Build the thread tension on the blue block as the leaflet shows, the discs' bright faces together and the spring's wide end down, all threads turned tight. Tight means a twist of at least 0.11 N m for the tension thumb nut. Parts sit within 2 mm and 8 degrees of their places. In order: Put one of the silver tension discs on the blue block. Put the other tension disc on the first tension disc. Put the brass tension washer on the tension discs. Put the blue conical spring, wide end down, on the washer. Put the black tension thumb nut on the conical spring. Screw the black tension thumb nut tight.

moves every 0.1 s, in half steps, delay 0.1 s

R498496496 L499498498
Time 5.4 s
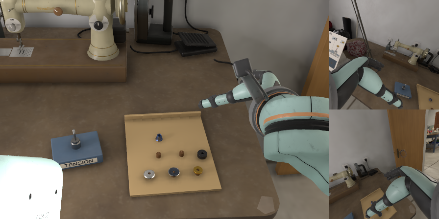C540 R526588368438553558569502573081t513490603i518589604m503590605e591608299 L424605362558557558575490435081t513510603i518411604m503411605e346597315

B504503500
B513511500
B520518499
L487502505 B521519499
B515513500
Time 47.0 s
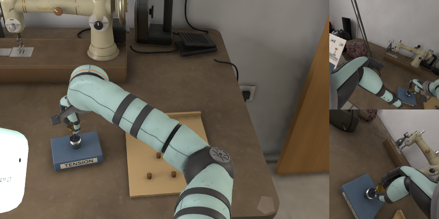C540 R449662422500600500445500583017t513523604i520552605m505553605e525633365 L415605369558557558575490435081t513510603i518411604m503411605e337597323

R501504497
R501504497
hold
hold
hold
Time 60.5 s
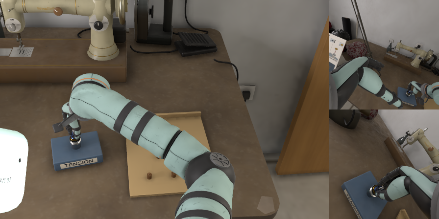C540 R450667422500600500444500583008t514527605i520549606m506547605e525635364 L415605369558557558575490435081t513510603i518411604m503411605e337597323

hold
Rt500503499i500498499
Rt501500500i500500501m500500499
Rt500499500i500501500m500501500
Rt500498500i499502500m500502500
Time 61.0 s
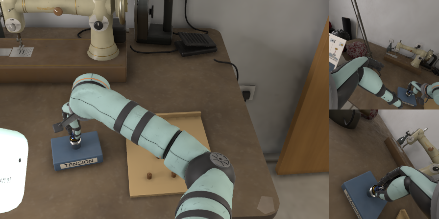C540 R450667422500600500445500583010t513527605i521550607m506548605e525635364 L415605369558557558575490435081t513510603i518411604m503411605e337597323

Rt500498500i499502499m500503500
Rt500497500i500503500m500504500
Rt500493499i500509499m500509500
Rt500491499i500511499m500512500
Rt500493499
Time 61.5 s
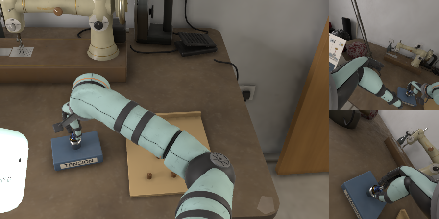C540 R450667422500600500445500583021t513521605i520556606m506555605e525635364 L415605369558557558575490435081t513510603i518411604m503411605e337597323

Rm500505500
Rt500499500i500501500
hold
R501492497
R501482497
R510470497503502501500
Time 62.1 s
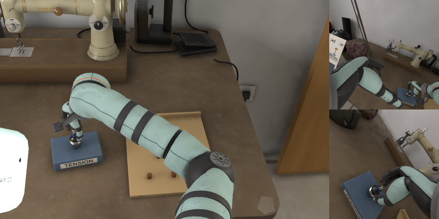C540 R450666422500600500445500583033t513516604i520562605m506562605e525635364 L415605369558557558575490435081t513510603i518411604m503411605e337597323

R525460496509504504500
R552462495516510509500
R582476492529516516500
R600486492536520521500
R604490492538522520500
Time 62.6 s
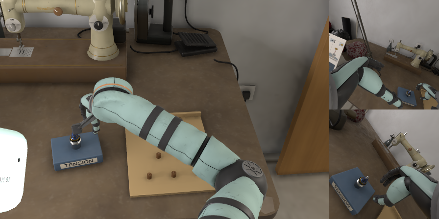C540 R461658422493599514452484586033t513516604i520562605m506562605e539635360 L415605369558557558575490435081t513510603i518411604m503411605e337597323

R604492492540522519500
R604492492543520516500
R605496493527522508500
R607504497498522501500
R606514500477522494500
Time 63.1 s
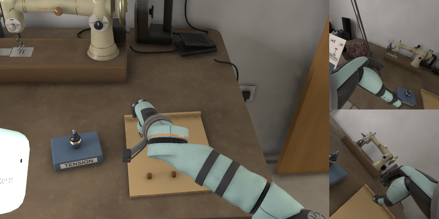C540 R493656421486586549476449583033t513516604i520562605m506562605e564641339 L415604369558557558575490435081t513510603i518411604m503411605e337597323

R606522502464524492500
R603526501458524493500
R598526502456522494500
R588528503459518495500
R573530501461516496500
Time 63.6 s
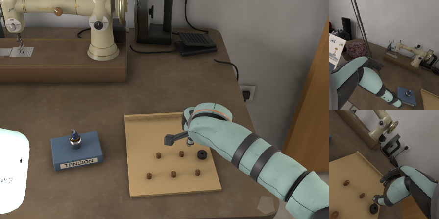C540 R522664421498599516493484598033t513516604i520562605m506562605e572627332 L415605369558557558575490435081t513510603i518411604m503411605e337597323

R552532499473512496500
R527532499487506498500
R511524499
R501510497
hold
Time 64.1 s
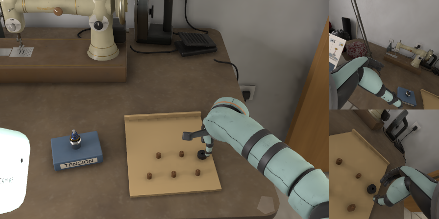C540 R532673421500600499500501600033t513516604i520562605m506562605e571627334 L415605369558557558575490435081t513510603i518411604m503411605e337597323

hold
hold
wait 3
R496496497
hold
hold
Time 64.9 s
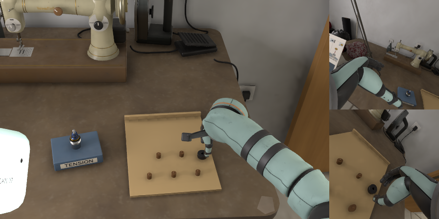C540 R532673421500600500500500600033t513516604i520562605m506562605e571627334 L415605369558557558575490435081t513510603i518411604m503411605e337597323

hold
R496508502
R493518504
R493522504
R495522503
R497518499
